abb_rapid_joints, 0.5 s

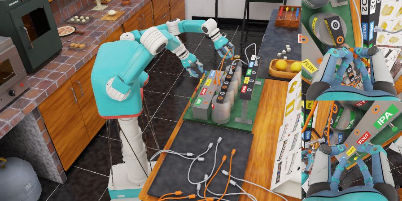R joints 142 38 -116 113 -81 50 127, 450 -45 242, 54 4 -84, -74 51 -45, 36, tips 0 -25 123, 24 0 123, 0 25 123, -25 0 123. L joints 89 39 -59 73 -103 68 65, 651 83 245, 53 -35 -78, 85 28 45, 6, tips 0 15 122, 6 0 117, 0 -4 116, -14 0 122. Torso joints 452. Base. Camera 298 -1492 1138, -7 80 -59, 99 1 -11
T_ROB_R: MoveAbsJ [142.4,37.9,-115.5,112.9,-81.2,50.1,127.0], vmax, fine, tool0;
T_ROB_R: g_MoveTo 36.4;
T_ROB_R: Set_thumb [0.0,-24.5,122.7];
T_ROB_R: Set_index [24.3,0.0,122.8];
T_ROB_R: Set_middle [0.0,25.2,123.1];
T_ROB_R: Set_ring [-24.8,0.0,123.0];
T_ROB_L: MoveAbsJ [89.3,38.9,-59.4,73.1,-102.8,67.6,64.6], vmax, fine, tool0;
T_ROB_L: g_MoveTo 5.5;
T_ROB_L: Set_thumb [0.0,14.6,121.7];
T_ROB_L: Set_index [5.6,0.0,116.5];
T_ROB_L: Set_middle [0.0,-4.3,116.0];
T_ROB_L: Set_ring [-14.0,0.0,121.5];
Set_torso [451.7];
Set_base [0.0,0.0,0.0];

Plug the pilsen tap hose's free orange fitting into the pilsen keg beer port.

T_ROB_R: Set_index [25.2,0.0,123.0];
T_ROB_R: Set_middle [0.0,24.9,123.0];
T_ROB_R: Set_ring [-25.4,0.0,122.8];
T_ROB_L: MoveAbsJ [86.6,38.4,-60.3,73.7,-105.0,64.0,64.6], vmax, fine, tool0;
T_ROB_L: g_MoveTo 0.0;
T_ROB_L: Set_thumb [0.0,-12.4,101.6];
T_ROB_L: Set_index [-19.4,0.0,94.5];
T_ROB_L: Set_middle [0.0,19.7,94.0];
T_ROB_L: Set_ring [21.0,1.0,91.5];
Set_base [-0.1,0.0,0.0];
